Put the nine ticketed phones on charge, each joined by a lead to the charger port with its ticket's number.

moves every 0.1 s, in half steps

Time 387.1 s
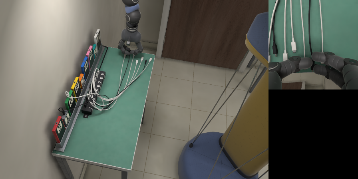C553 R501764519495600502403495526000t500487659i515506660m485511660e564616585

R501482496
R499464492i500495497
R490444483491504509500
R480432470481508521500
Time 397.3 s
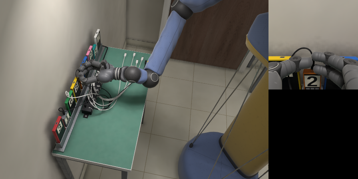C553 R441735453404520518520506598000t500487659i515505660m485511660e569696534

R502506500
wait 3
R502500498t500508495i500493496m500493496
hold
R501502496
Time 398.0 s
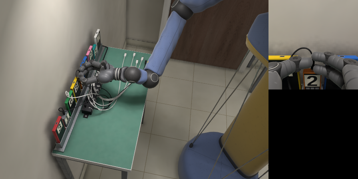C553 R442735453404520518520506598000t500487659i515505660m485511660e569696533

R501504496
R500506498
R500508498
hold
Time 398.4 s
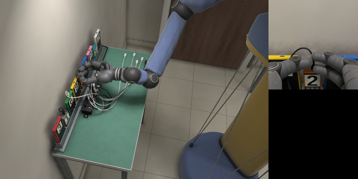C553 R442735453404519519520506598000t500487659i515505660m485511660e569697533

hold
hold
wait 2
R500506500500498500500t500509495i500493496m500492496
hold
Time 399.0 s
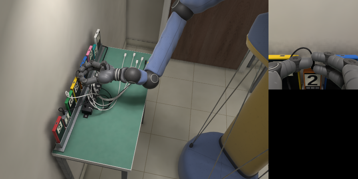C553 R442735452404519519520506598000t500487659i515505660m485511660e569697533

R498508500500498498500
R498510500499500494500e493490509
R498512500499500492500
R498512502499498492500
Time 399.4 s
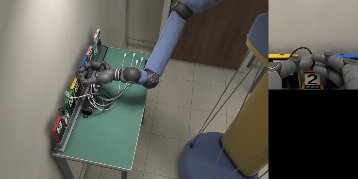C553 R442736452404522519520505598000t500487659i515504660m485511661e569696533

R496514503499498492500
R496514503
R496516503497498494500
R496516503499498496500
